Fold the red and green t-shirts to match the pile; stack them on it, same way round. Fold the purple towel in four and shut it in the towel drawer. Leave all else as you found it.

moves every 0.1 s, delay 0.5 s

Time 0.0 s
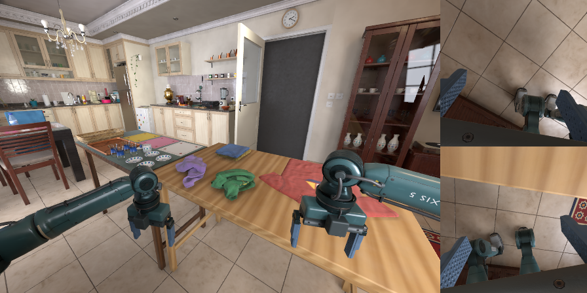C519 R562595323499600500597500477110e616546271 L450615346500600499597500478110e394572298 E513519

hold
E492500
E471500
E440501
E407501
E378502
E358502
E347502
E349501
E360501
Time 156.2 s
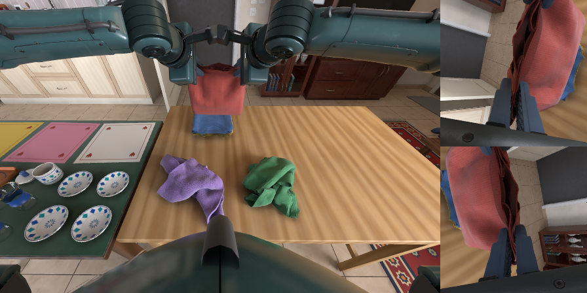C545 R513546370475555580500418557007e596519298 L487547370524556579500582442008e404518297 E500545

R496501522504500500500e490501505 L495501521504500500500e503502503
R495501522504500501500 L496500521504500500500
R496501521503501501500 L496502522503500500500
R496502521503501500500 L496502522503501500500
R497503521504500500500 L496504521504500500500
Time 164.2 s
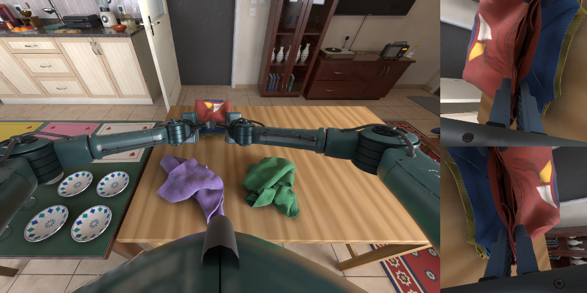C545 R507609388477548585501413549007e582561305 L481609388525548584500587451008e409563300 E500545

R499501499499499500522 L500501498499501500522
R499500498 L500500497
R499499498 L500499498
R500499499 L500499499
R500499499 L500499500
R500498499 L500498499
R501498494 L498499494
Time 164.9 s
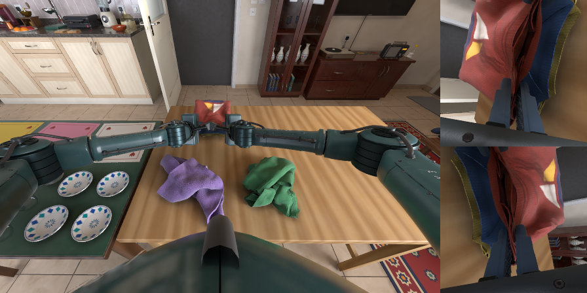C545 R507610387476548584500413550011e583562304 L481610387525548584500587450009e408564299 E500545

R503499490 L497500490
R504501488e508498497 L496501487e493498497
R503501488 L497502487
R503501488 L496501489
R503501489 L496501490
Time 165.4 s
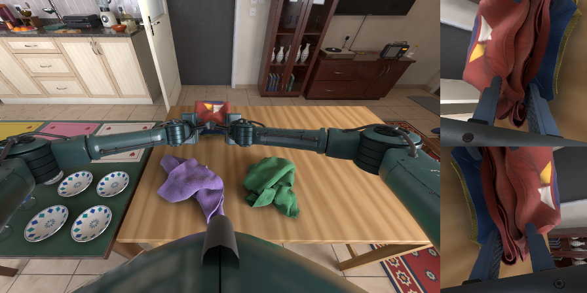C545 R507609386476549584500414550029e584561304 L481608387526549584500587450030e407563299 E500545

R503500491 L497500490
R502498491 L497500490
R503498490 L497500490
R503498490 L497499490499500501500
R503495491499500500500 L497495491498500501500
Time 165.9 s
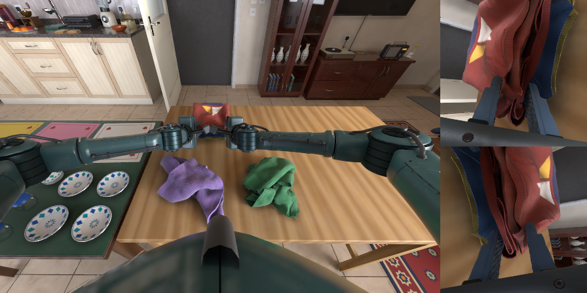C545 R508609381476549584500413550029e587561303 L480609381526548584500587450030e404563297 E500545

R504491492498500500500 L496490492498500500500
R505488492497500500500 L495487493497500500500
R504488492496500500500 L496487493497500500500
R504488493496500500500 L497488492497500500500
R504488493497500500500 L496488493497500500500
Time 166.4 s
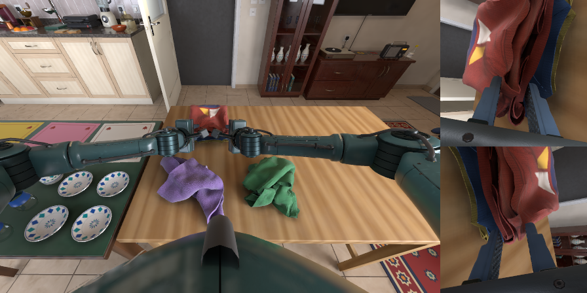C545 R510608375476549584500414551029e591561301 L478608375525549583499586449030e400562295 E500545

R505488494497500500500 L495488494496500500500
R505489496496500500500 L495488496496500500500
R505488498496500500500 L495489497496500500500
R505488497496500500500 L495488498495500500500
R505488497495500500500e503486500 L495488497495500500500
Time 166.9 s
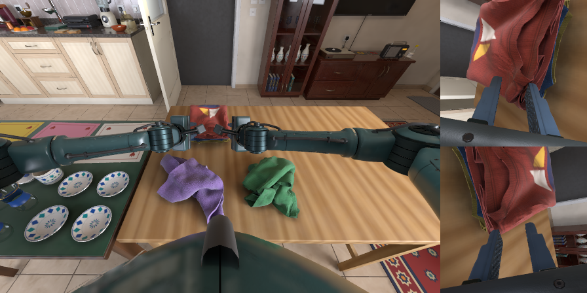C545 R512602371476554581501417555029e595556301 L476602371525554581499583445031e396557293 E500545

R505489497495500500500e503485500 L495488497496500500500
R504489497496500500500 L495489497496500500500
R505489497496500500500 L495489497496500500500
R505488497496500500500 L496488497496500500500e496486498
R505488497496500500500 L495488497495500500500
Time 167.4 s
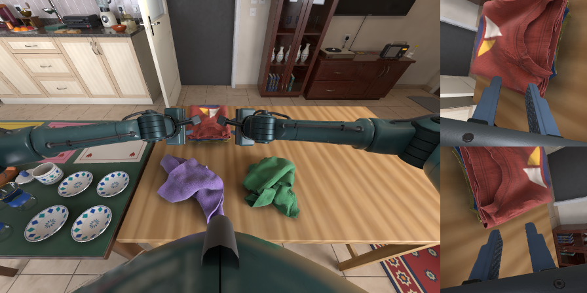C545 R515595369476559577501421561029e598550300 L473595369525560576499579438031e394551292 E500545

R505488497495500500500 L495488497495500500500
R505489497495500499500 L495490497496500500500
R503493498 L497493498
L499498499499500500500
hold
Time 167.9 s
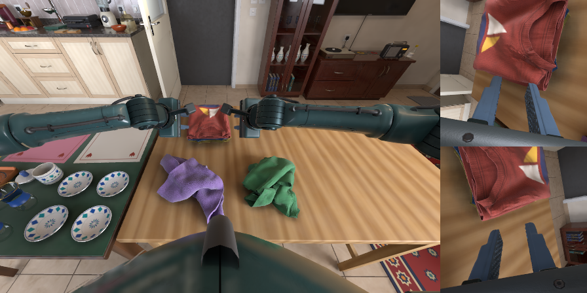C545 R517589367476565572501426567029e600544299 L471589367525565571499574433031e392544291 E500545

R500500501
hold
B499497500
B496493500
B493487500
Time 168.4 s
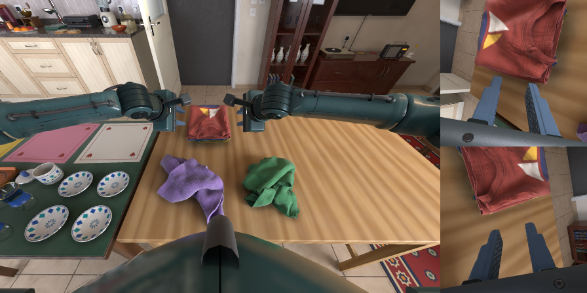C545 R519586366476569568500430571029e601541299 L469586366525569568499570429031e391542291 E500545

L501499500 B489481499
B487476499
B485472499
B484469500
B482466500
B480464499
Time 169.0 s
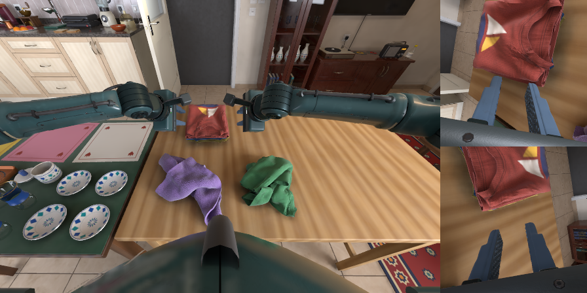C545 R519586366476569569500430571029e602541298 L469586366525569568499570429031e392542290 E500545

B479463499
B480463499
B481463500
B481465499
B482467499
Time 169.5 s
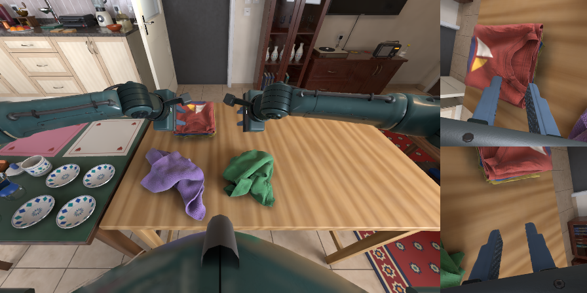C545 R519586366476569569500430571029e603541297 L469586367525569568499570429031e393542290 E500545

B484471499
B486474500
B488478500
B491483500
B494489500
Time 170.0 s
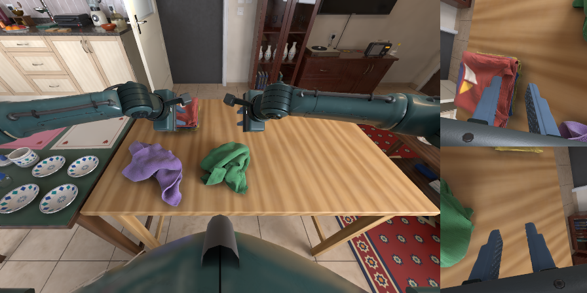C545 R519586366476569569500430571029e601541299 L469586367525569568499570429031e391542291 E500545

B497494500
hold
hold
hold
R500498500 L500498500
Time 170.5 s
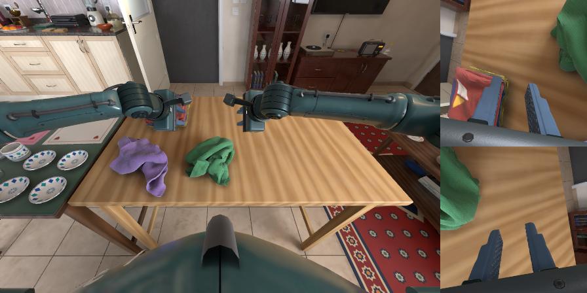C544 R519586366476569569500429571029e601541299 L469586367525569568499571429031e391542291 E500545

R500493500e500493500 L500493500e500493500
R500486500e500486500 L500486500e500486500
R500480500e500481500 L500480500e500481500
R500475500e500478500 L500475500e500478500
R500473500e500476500 L500473500e500476500
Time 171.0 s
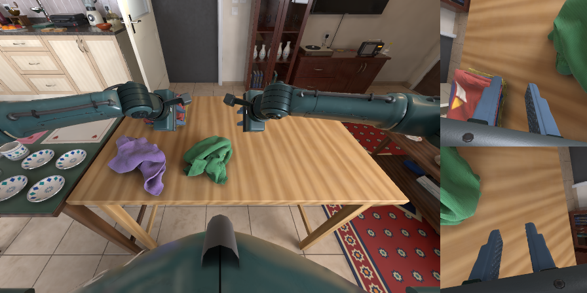C545 R519586366476569569500430571029e601541299 L469586367525569568499570429031e391542291 E500545

R500476500e500476500 L500476500e500477500
R500478500e500477500 L500478500e500478500
R500479500e500478500 L500479500e500478500
R500479500e500479500 L500479500e500478500
R500480500e500479500 L500479500e500479500
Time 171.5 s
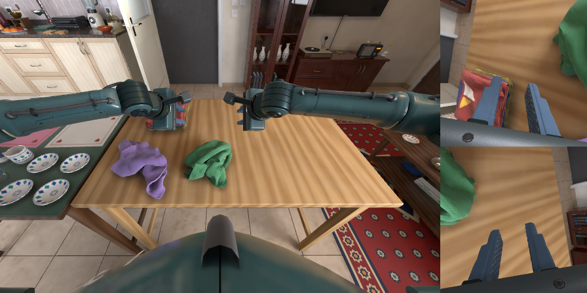C545 R519584366476569569500430571029e601541299 L469584367525569568499570429031e391542291 E500545

R500480500e500480500 L500479500e500479500
R500480500e500480500 L500480500e500480500
R500479500e500480500 L500480500e500480500
R500480500e500480500 L500480500e500480500
R500482500e500481500 L500482500e500481500
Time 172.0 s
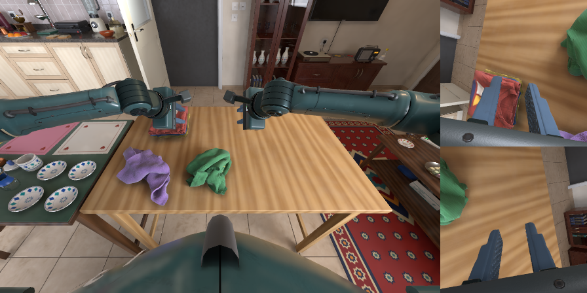C545 R519584366476569569500430571029e601539299 L469584367525569568499570429031e391540291 E500545

R500484500e500482500 L500484500e500482500
R500489500e500485500 L500489500e501486500
R500495500 Le500492500
hold
hold
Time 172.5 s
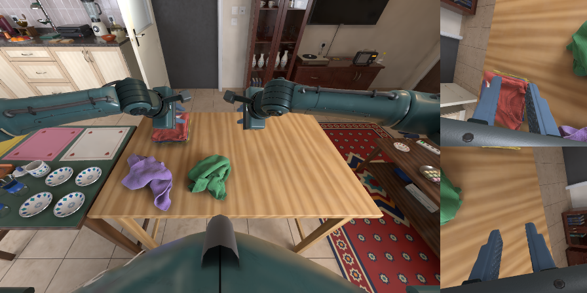C545 R519584366476569569500430571029e601539299 L469584367525569568499570429031e391540291 E500545

hold
hold
R503508493494501498530 L496508494494499502530
R507518486488501496500 L492518488488498504500
R508522483485501495500 L490522486485498505500
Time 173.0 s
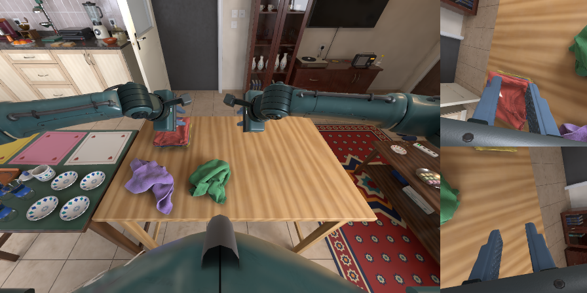C545 R519586366476569569500430571029e601541299 L469586367525569568499570429031e391542291 E500545

R508522483485502496500 L489521486485498504500
R508521482484502496500 L489521485484498504500
R508522481484502495500 L489522485484498505500
R508521482485502495500 L490522485485498505500
R508521482485502495500 L490521485485498505500
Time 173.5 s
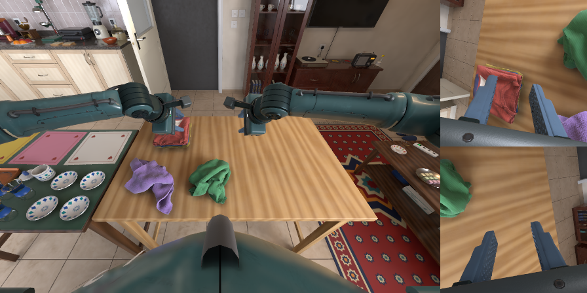C545 R521592362480579559498440580051e600541299 L466592363520579559498560420050e391542291 E500545

R509520482485502495500 L490520485485498504500
R508520482485502496500 L490520485485498504500
R508520482485502496500 L489521485485498505500
R508520482485501495500 L490520485485498505500
R508520482485501495500 L490519485485498504500e509502507
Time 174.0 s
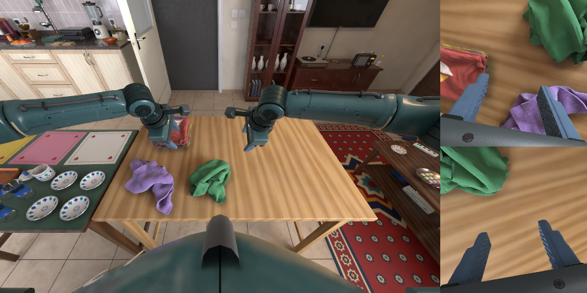C545 R525603352489593535498465594059e598542300 L461603355511593535497535407061e393543293 E500545

R508518483486502496500 L490518486485498504500
R505512489491501497500 L494511491491499503500
L498505496
hold
L500500500500500500500
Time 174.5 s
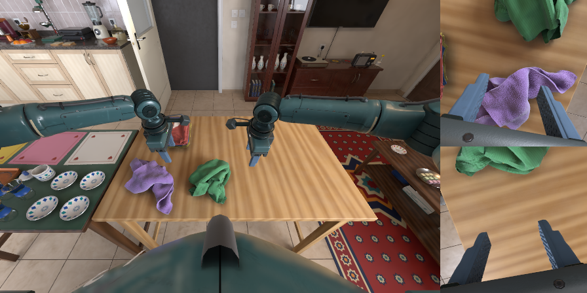C545 R530614342498600508499492600059e596546302 L455614347503600508499508400061e396545295 E500545

hold
hold
R491505497500507500488 L498500499500503500476
R483509494500513500500 L497500498500506500500
R478512492500516500500 L495500498500508500500
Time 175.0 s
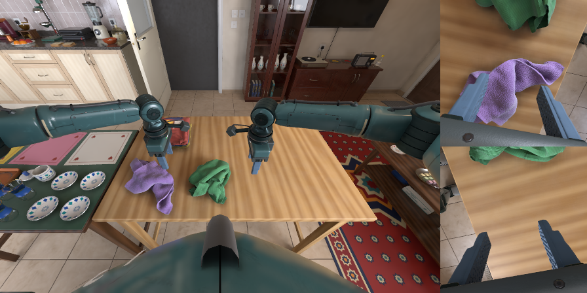C545 R531617339500600500500500600059e595548302 L454617344500600500500500400061e398546296 E500545

R478512493500516501500e484504507 L495500499500508500500
R478512492500516501500e485505506 L496500498500508500500
R479512492500516500500 L497500498500508500500
R479512492500516500500 L496499498500508500500
R479512492500516500500 L496500498500508500500
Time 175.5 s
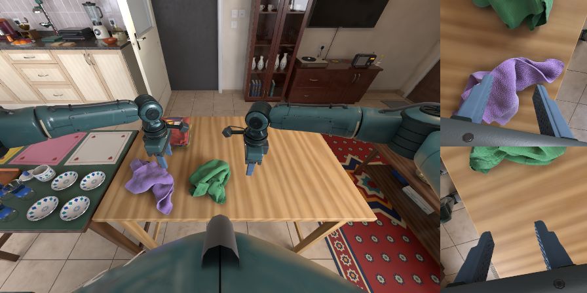C545 R525620337500600500515500599047e591550304 L453617344500600500493500400041e397546296 E500545

R478512492500516501500 L496500498500508500500
R478512492499516501500 L496500498500508500500
R479511493500516500500 L496500498500508500500
R479511493500515500500 L496500498500508500500
R482514494500512500500 L496501497500511500500
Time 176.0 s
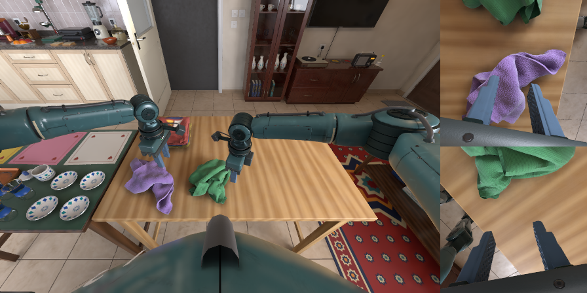C545 R515626334500600500540500592047e584552306 L451617343500600500480500402037e395546295 E500545

R486515497500508500500 L496500497500514500500
R489516497500506500500 L496500496500515500500
R489515498500506501500 L496500496500516500500e496495497
R489516498500506501500e487507500 L496500496500516500500
R490515498500506500500 L496499497500516500500
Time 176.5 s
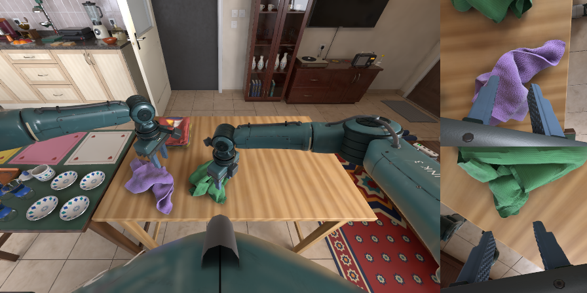C545 R504632330500600500564500577047e574558308 L449617342500600500465500406037e394546293 E500545

R493513499 L497500497500515500500
R497512499 L497501497500516500500
R500511500 L498500498500516500500
R501511500 L498500498500515501500
R500511500 L498500498500515501500
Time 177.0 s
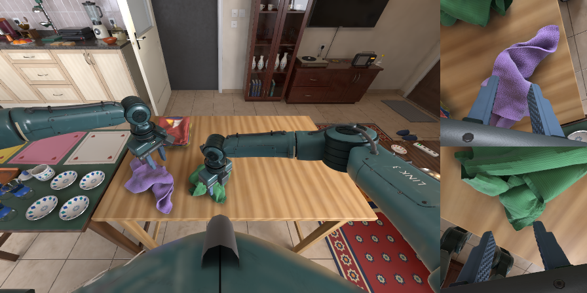C545 R497641328500600500574500568047e566563308 L446617340500600500438500422037e391544291 E500545

R500510500 L498500498500515500500
R500506500 L499500499500510500500
hold
L501500500500500500500
hold
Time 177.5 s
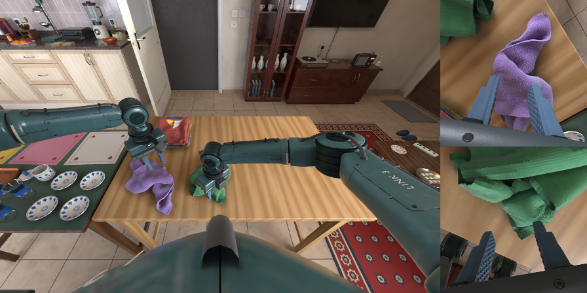C545 R496647328500600500574500567047e564566307 L445617339500600500420500440037e390544290 E500545

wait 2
R500501500
R500504500500501500500
R500506500
R500506500
R500506499
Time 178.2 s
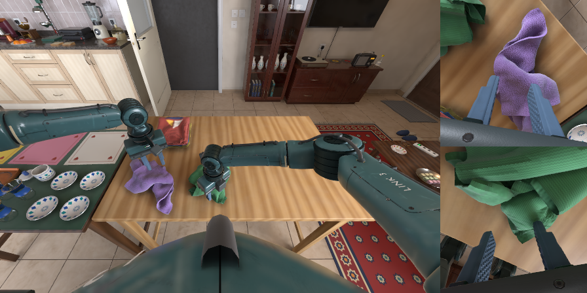C545 R496649328500600500574500567047e564568306 L445617338500600500413500450037e390544290 E500545

R500506499
R500506500
R500505500
R500506500
R500506500
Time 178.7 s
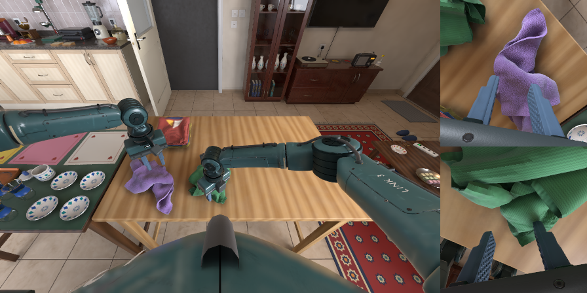C545 R496651328500600500575500566047e563569306 L445617338500600500413500450037e390544290 E500545

R500506499
R500506499
R500506500
R501506500
R501504500
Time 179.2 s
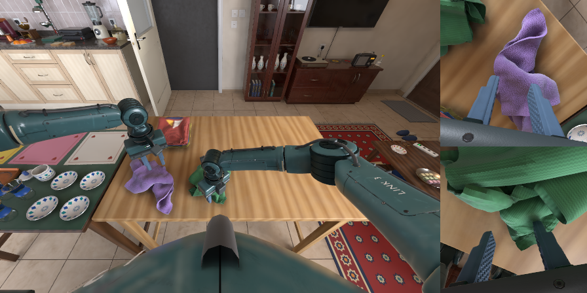C545 R496654328500600500575500566047e562571305 L445617338500600500413500450037e390544290 E500545

R500502500
hold
hold
hold
R500501500
